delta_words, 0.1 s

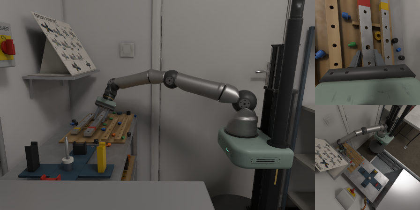R -326 368 1213, -31 82 -47, -93 -36 -1, 37. Base. Camera 403, 0 23 97, 100 -1 0

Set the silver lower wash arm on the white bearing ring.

R up 4 tipaway 0 close 10 B500500500
